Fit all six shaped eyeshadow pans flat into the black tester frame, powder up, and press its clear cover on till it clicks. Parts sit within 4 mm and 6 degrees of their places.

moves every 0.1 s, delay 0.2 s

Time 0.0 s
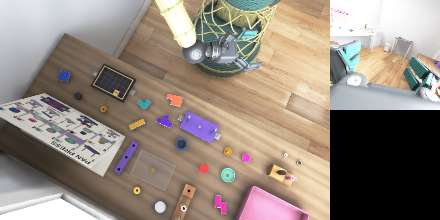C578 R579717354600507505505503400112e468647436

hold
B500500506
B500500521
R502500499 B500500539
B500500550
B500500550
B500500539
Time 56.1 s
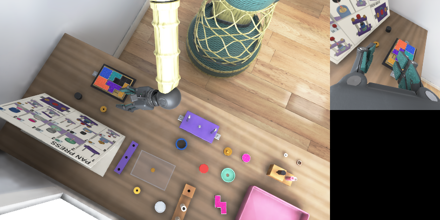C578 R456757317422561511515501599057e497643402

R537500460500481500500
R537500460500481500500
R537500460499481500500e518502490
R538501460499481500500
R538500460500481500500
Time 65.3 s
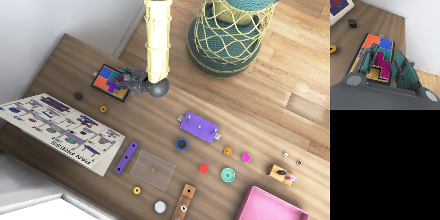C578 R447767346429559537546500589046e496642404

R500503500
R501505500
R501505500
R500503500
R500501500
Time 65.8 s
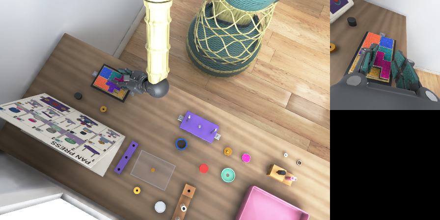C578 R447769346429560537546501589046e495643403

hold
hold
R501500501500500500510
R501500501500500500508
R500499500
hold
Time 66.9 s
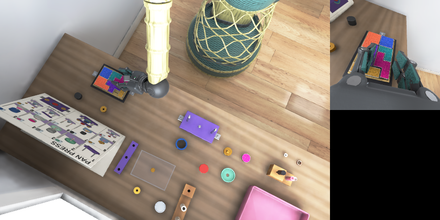C578 R447769346429560537546501589054e495643403

R511473471500491500500
R516479458500487500500
R519489449500484500500
R519497447500483500500
R520500446500483501500
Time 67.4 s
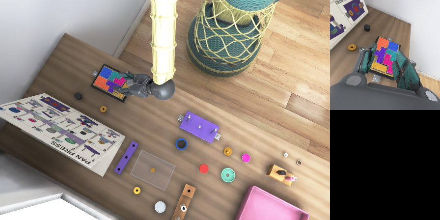C578 R452758334425560527534501594051e500639404

R520500446500482501500
R520501446500482500500
R519500446499482500500
R520501446499482500500
R521500446500482500500
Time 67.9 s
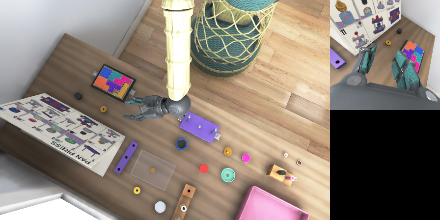C578 R462757305420559503503500600051e507645395

R520500446500482500500e510514485
R519501446499482500500
R520501446499482500500
R520501446499482500500
R519504448499482500500
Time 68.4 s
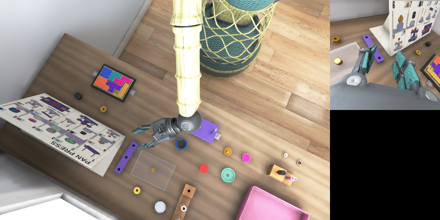C578 R472757276423559477471500596051e512653387

R518508453499483500500
R513512466499488500500
R508514479499492500500
R503512490
R500507497
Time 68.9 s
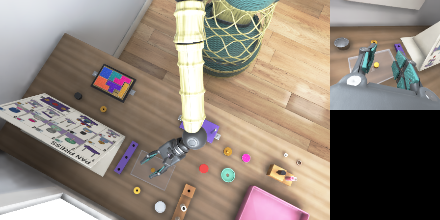C578 R481760251432559457446500584051e514665379

hold
hold
R500500501
hold
hold
hold
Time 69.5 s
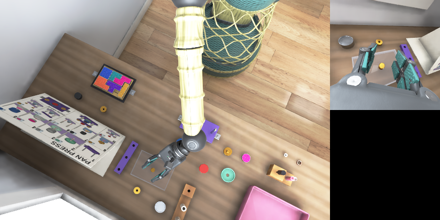C578 R482763248434559454443500582051e514668378

R500501500500500500483
R500503500
R500508501
R500511501
R500513500
R500512500
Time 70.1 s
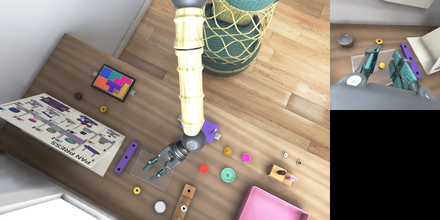C578 R482765248434559454443500582034e514668377

R500508500e504504497
R500504500
hold
hold
R501500501500500500475
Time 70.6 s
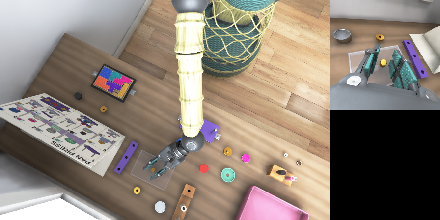C578 R482770248434559454443500582034e515671376

hold
hold
hold
hold
hold
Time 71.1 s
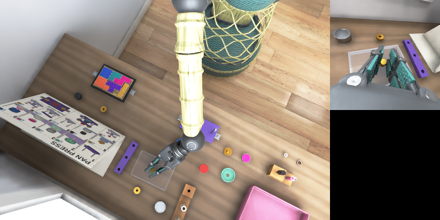C578 R482770248434559454443500582017e515671376

R500498500
R500495500
R500487503
R501477510
R501471522
R500473537
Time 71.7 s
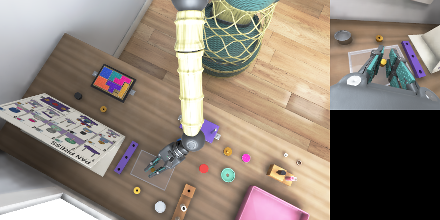C578 R482767249434559454443500582017e515669377

R498481548501501500500
R497490553e496461528
R494496554
R491499555501502500500
R488500555
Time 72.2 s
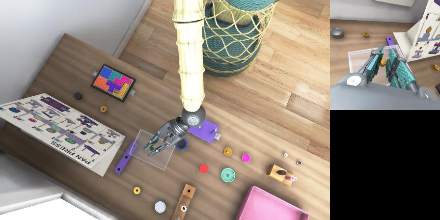C578 R482757272434559453443500582017e512649390

R485500553
R481500552500501500500e487479528
R478500551
R476500550501502500500
R473500548
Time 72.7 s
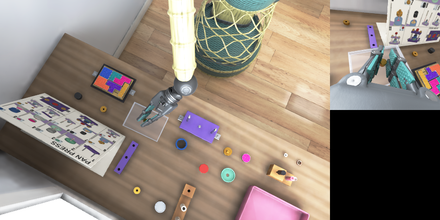C578 R474757301433558454444500583017e506635405

R469500546
R466500545500501500500e475491531
R464500543e475493531
R463500540500501500500e473495532
R462502537e472499531
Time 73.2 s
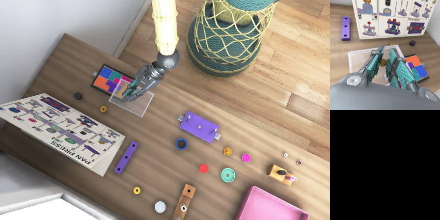C578 R458757326432559455445500584017e493628422

R461506534e472503528
R467510527500501500500
R478514517
R489512509
R497507503
